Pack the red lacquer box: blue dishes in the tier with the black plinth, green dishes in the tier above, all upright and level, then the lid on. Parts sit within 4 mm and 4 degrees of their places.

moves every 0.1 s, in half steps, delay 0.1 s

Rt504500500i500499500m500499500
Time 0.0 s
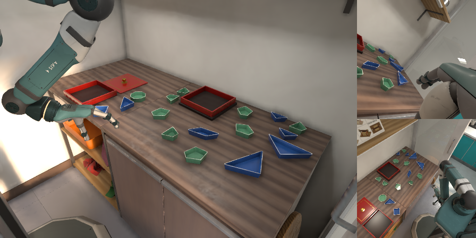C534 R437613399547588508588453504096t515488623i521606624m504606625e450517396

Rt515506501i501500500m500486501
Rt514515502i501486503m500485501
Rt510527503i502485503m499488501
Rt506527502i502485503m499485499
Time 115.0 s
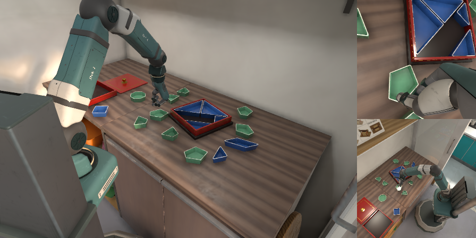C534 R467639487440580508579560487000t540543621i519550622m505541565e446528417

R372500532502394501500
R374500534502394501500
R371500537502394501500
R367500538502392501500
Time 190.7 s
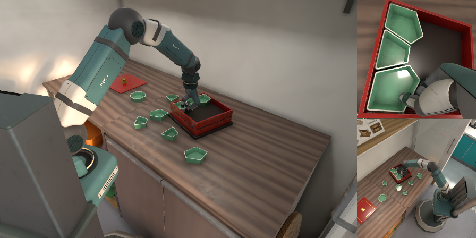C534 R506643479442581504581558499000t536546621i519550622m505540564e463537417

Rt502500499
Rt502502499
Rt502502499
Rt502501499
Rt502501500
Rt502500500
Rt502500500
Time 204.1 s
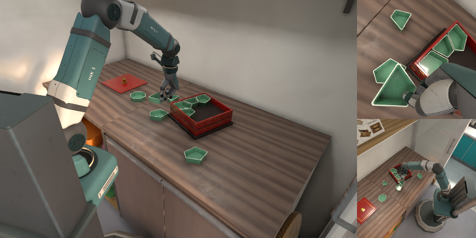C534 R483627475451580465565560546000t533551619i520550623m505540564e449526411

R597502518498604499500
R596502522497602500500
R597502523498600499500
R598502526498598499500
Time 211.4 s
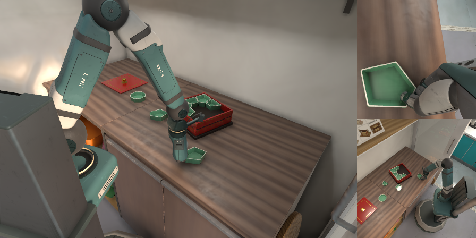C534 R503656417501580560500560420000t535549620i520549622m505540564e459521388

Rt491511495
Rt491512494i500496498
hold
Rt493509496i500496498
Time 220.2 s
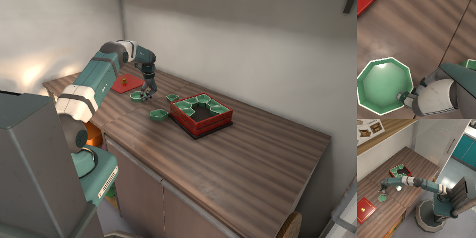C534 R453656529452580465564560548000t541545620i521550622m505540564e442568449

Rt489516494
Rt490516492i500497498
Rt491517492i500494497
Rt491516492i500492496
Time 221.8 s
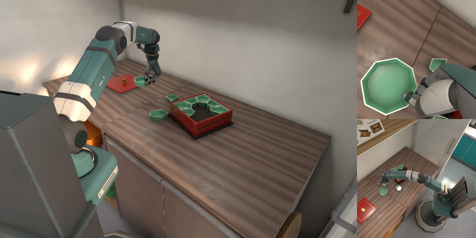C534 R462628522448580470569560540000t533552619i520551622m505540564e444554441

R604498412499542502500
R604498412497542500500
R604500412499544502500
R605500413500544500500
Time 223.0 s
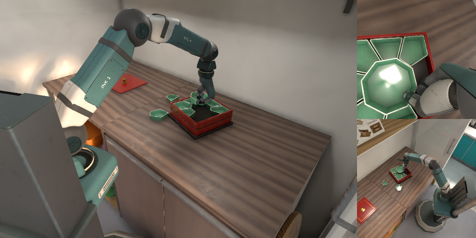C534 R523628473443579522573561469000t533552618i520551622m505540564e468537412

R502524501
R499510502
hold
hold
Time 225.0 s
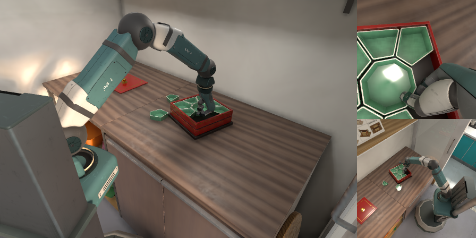C534 R523643473447581526575559470000t536549620i520551622m505540564e470539413

Rt503497501
Rt503498500
Rt503500499
Rt503500499
Rt503501499
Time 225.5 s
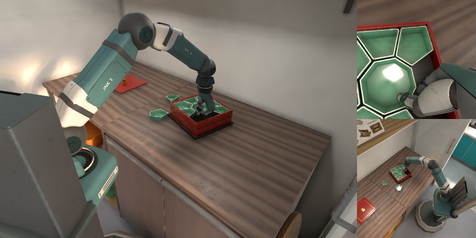C534 R523643473447581526575559470000t540544621i520551621m505540564e470539413

hold
Rt503501499
hold
Rt503500499
Rt503500499
R500500497
R499496494500502500500
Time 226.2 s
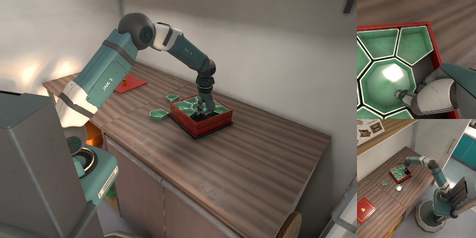C534 R523643473447581526575559470000t546545619i520551621m505540564e470539413

R499474494t499500500
R495452503500502500500t497500501
R476440532500512500500t496500501
R455444564500526503500t496500501
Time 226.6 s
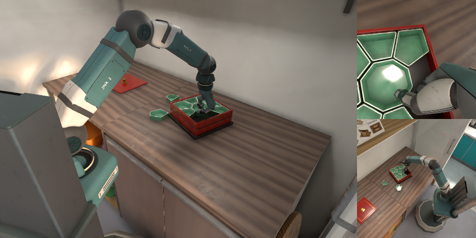C534 R523639472448581527575559469000t546545619i520551621m505540564e469537411

R434464593499536504500
R423486610499542504500
R417500616500546503500t499500500
R415502616499548502500
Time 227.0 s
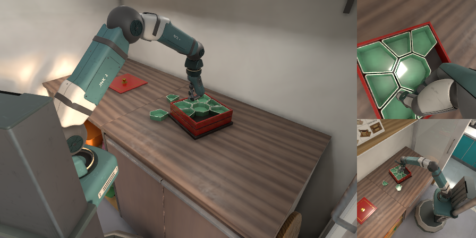C534 R511630490454580539564560452000t542545620i520551621m505540564e462537417

R416500618499550502500
R418502619499550502500
R419510617499548502500
R425526607499546502500
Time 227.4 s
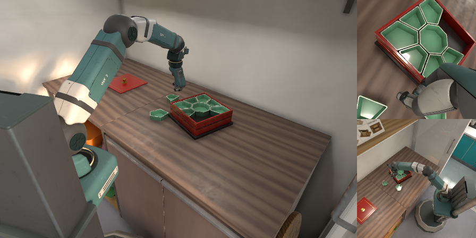C534 R496630512466580550546561435000t541545620i520551621m505540564e455545430

R449560572500532500500
R478586533500516500500
R495578509
R502554501
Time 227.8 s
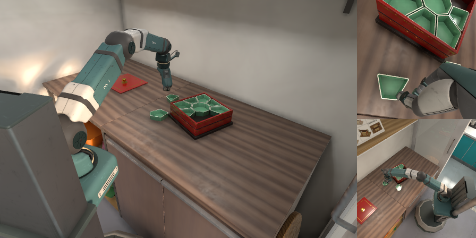C534 R483639531480580557526560424000t541545620i520551621m505540564e451559442

R501526498
hold
R501502498
hold
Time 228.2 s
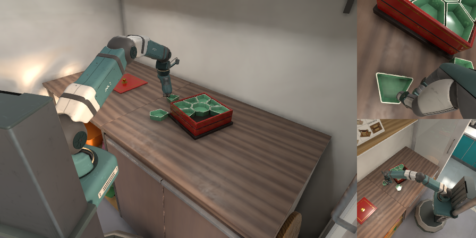C534 R483648531481580557525560424000t541545620i520551621m505540564e451562443

hold
hold
R500514500
R500530500
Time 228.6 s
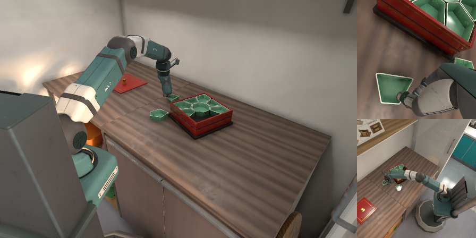C534 R483649531481580557525560424000t541545620i520551621m505540564e451562443

R500538500
R501532498
R501518498
hold
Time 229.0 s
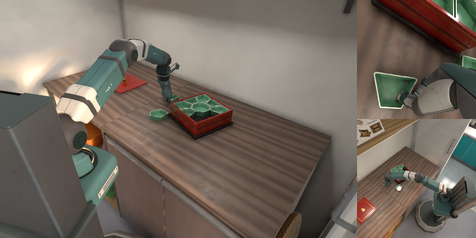C534 R483656531481580557525560424000t541545620i520551621m505540564e452565444

hold
R500500500
Rt491508498i501496500
hold
Rt491509498
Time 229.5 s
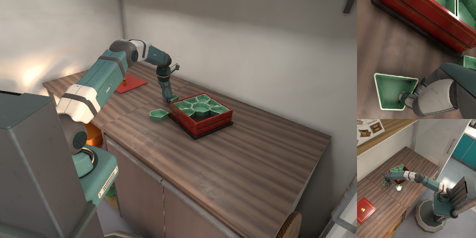C534 R483656531481580557525560424000t536548620i520549622m505540564e452565445

Rt491510497i500496499
Ri500495498
Rt492511496i500494497
hold
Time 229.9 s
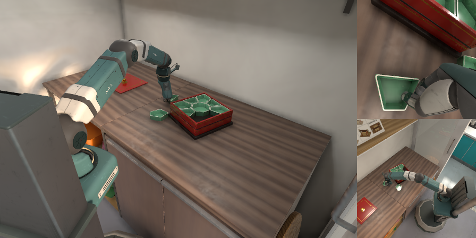C534 R483656531481580557525560424000t534550620i521550623m505540564e452565445

Rt493509497i500496498
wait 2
R500476500
R500448500
R500410500
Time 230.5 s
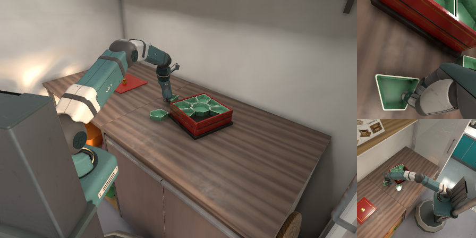C534 R483655531481580557525560424000t535551620i521550623m505540564e452565444

R505388494
R523388469500502500500
R544406440500506500500
R561444416499510502500
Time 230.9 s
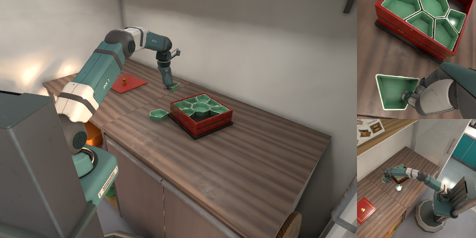C534 R485634529482580557525560424000t535551620i521551623m505540564e451554439

R573478399499514502500
R579498391499516502500
R580500390499516502500
R577500390499516502500
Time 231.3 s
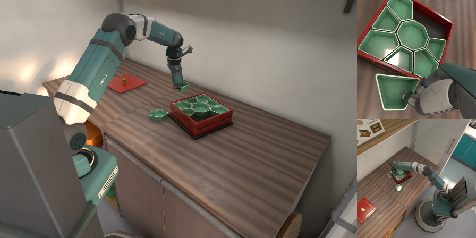C534 R497627512486580558519560422000t535551620i521551623m505540564e455541427

R578500393499518502500
R579500391499518502500
R578502393497518503500
R572506404499518502500
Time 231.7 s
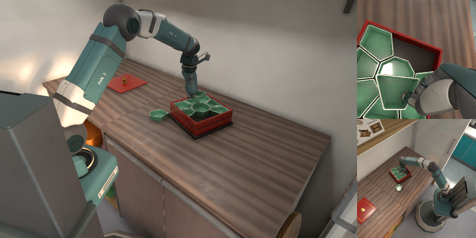C534 R514627489493580559509560420000t535551620i521551623m505540564e461534415

R558512421499514502500
R534524453499508502500
R512532482
R503524500500502500500
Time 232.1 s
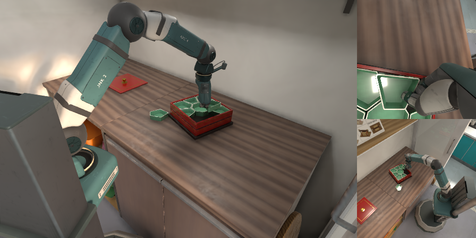C534 R529629470498581559499559419000t535551620i521551623m505540564e466533409

hold
hold
hold
R497510500503504497500
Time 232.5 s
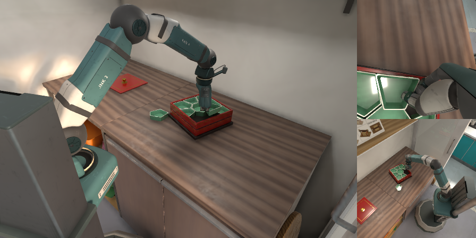C534 R529632469499581559498559419000t535551620i521551623m505540564e467534409

R496520499504508495500t495505499i500497499
R497524500
R500526500501502498500t495505498
R500528500i500496498
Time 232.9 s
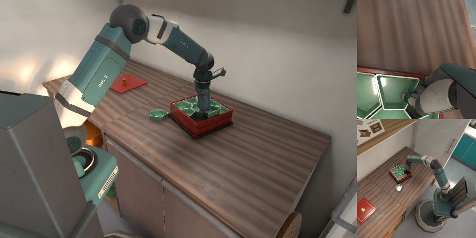C534 R529636470502580560497560420000t535551620i521551623m505540564e467534409

R500526500
R498520499
R498516496
R498510496
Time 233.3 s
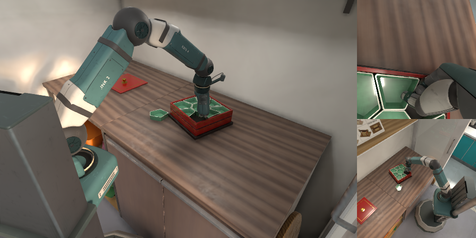C534 R529641470503580560497560420000t535551620i521551623m505540564e468536411

hold
hold
hold
Rt502495502i500500501
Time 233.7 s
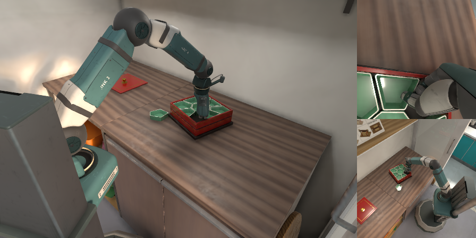C534 R528642469503580560497560420000t535550620i521550622m505540564e468536411

Ri500500501
Rt502495502i500500499
Rt502496501i500500499
Rt503498500
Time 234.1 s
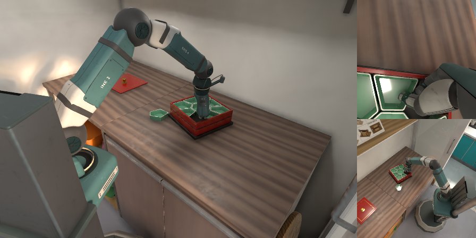C534 R528642469503580560496560420000t538546621i521550623m505540564e468536411

Rt503500499
Rt503502499
Rt503502499
Rt503501499
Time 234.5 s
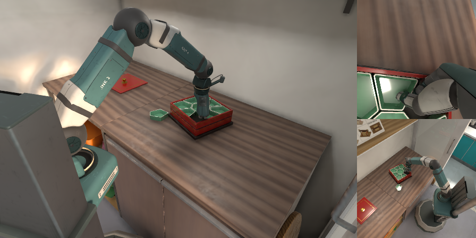C534 R528642469503580560497560420000t541545621i521548622m505540564e468536411

Rt503501499
Rt503500499i500501501
Rt503500499
hold
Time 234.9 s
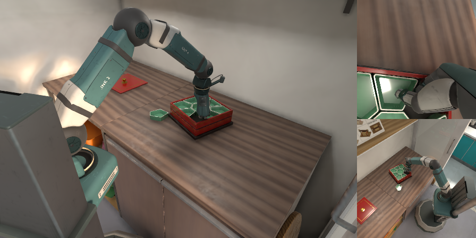C534 R528642469503580560497560420000t546546620i521549622m505540564e468536411

R497500500
R493496499
R493476499
R497454500500496500500t497499501
R492440504500476500500t496498502
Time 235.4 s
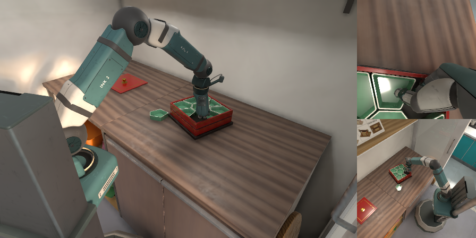C534 R527641469503580560496560420000t547546619i521549623m505540564e467535410

R481444508500452500500t495498502
R473464511500430500500
R469486513500418500500
R470498514500412500500t499499500
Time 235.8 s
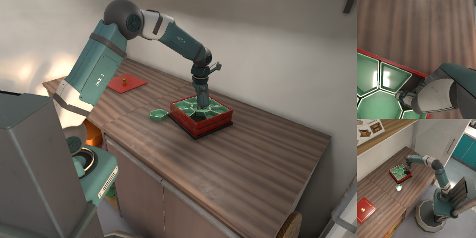C534 R523630470485580558521560423000t542544621i521549623m505540564e463531407

R469500516500410500500
R470500517500410500500
R472500518500410500500
R472500518500408500500
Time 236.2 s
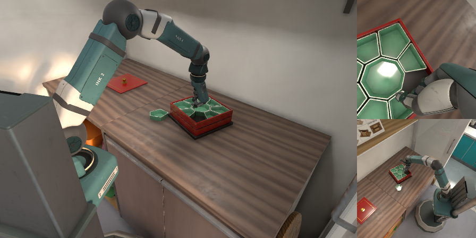C534 R516630473453580537563560451000t541543621i521549623m505540564e463531409

R471500520500406500500
R471500523500406500500
R471500526500406500500
R470500527500406500500
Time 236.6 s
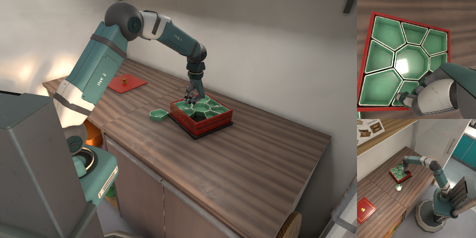C534 R509630475440580500580560500000t541543621i521549623m505540564e463534413

R470500527500404500500
R469500529500402500500
R467500530500402500500
R467500530500402500500
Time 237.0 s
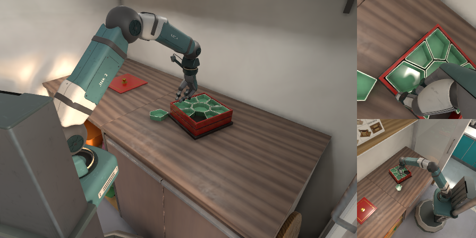C534 R504630479451580465565560546000t541543621i521549623m505540564e461537418

R465500530500402500500
R462500531500402500500
R459500531500400500500
R459498531500398500500
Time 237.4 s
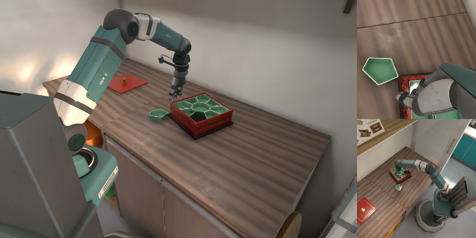C534 R497630485491580441513560579000t541543621i521549623m505540564e457539423

R457500530500400500500
R456500528500400500500
R454500527500400500500
R453500526500400500500
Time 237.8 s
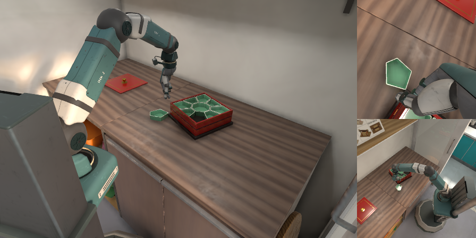C534 R490630492533580450457560567000t541543621i521549623m505540564e451539427

R453500523500402500500
R451500522499402502500
R452502520499402502500
R454514519500404500500
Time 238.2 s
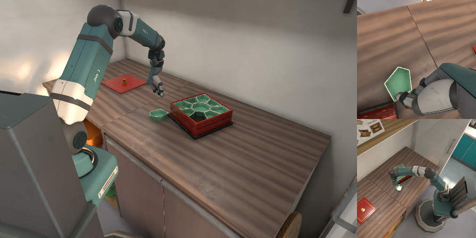C534 R481630498558580484423560522000t541543621i521549623m505540564e445537428

R458530517500412500500
R471560510500442500500
R488584505500474500500
R497578500500492500500
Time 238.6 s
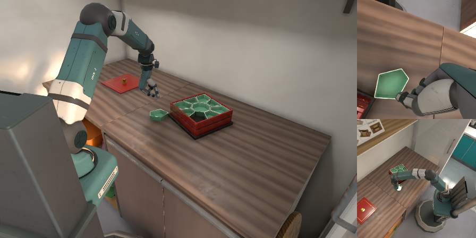C534 R472636503557580518424560475000t541543621i521549623m505540564e441536429

R500552500
R500522500
R500508500
hold
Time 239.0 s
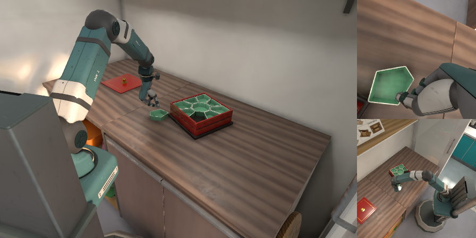C534 R472648503557580520425560473000t541543621i521549623m505540564e442541433

hold
R500514500500502500500
R500530500
R500538500500504500500
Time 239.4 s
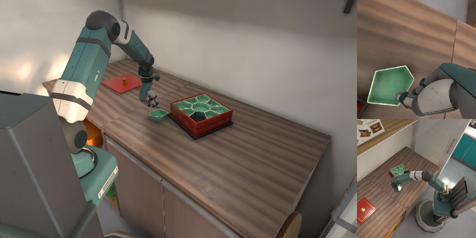C534 R472650503557580520425560473000t541543621i521549623m505540564e442541433

R500534497500504500500
R500520497
hold
hold
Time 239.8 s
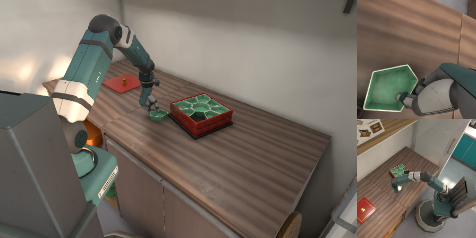C534 R472656503557580519424560475000t541543621i521549623m505540564e442544435

hold
Rt490510498i500498499
hold
Rt490509497
Rt490510495i499498498
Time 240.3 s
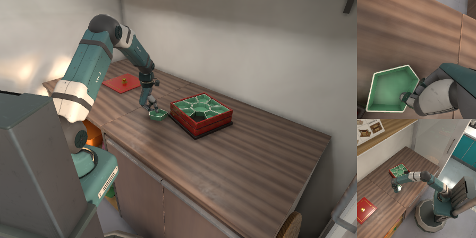C534 R472656503557580519424560475000t535548621i521549622m505540564e443544435

Rt491510495
Rt491512494i499496498
Rt492513494i500493497
Ri501494498
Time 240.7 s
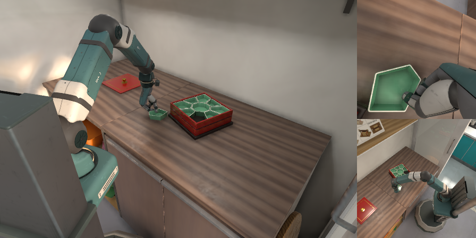C534 R472656503557580519424560475000t533551619i520550622m505540564e443544435

hold
hold
R500478500
R500452500
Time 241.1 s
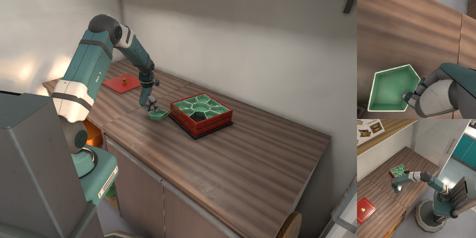C534 R472656503557580519424560475000t534551619i521550622m505540564e442544435

R500418500
R504396498500504500500
R526390488500522500500
R553402474500544500500
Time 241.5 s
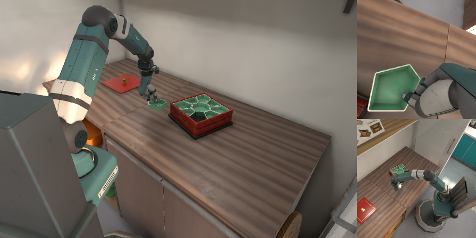C534 R473638503558580518424560477000t534551619i521550622m505540564e441538430

R586438459500568500500
R609472447500588500500
R619494440500598500500
R621498434500602500500
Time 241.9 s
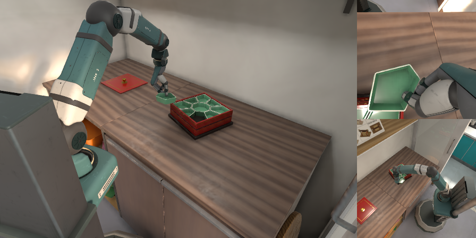C534 R488627494560580492421560511000t534551619i521550622m505540564e447534424

R620500430503602500500
R620500430503602500500
R618500429503602500500
R615500429503598500500
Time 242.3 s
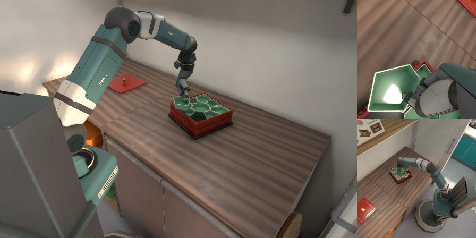C534 R516627476535580451456560567000t534551619i521550622m505540564e460537420

R600506435503586500500
R579514448503570500500
R545524470500540500500
R516530490500514500500
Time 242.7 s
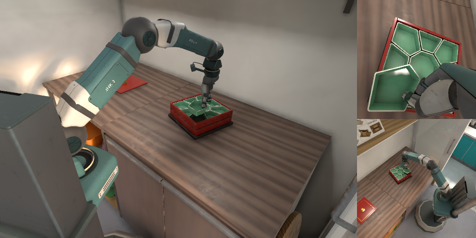C534 R534629464502581441500559581000t534551619i521550622m505540564e472542415

R500522500
hold
R500500500
hold
R500502500500500500500
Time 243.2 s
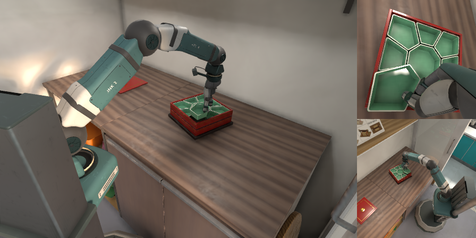C534 R534633463501581441501559581000t534551619i521550622m505540564e474544415

R500512500501504498500
R500526497501508498500
R500532497500508500500t495507497i500496499
R501530498
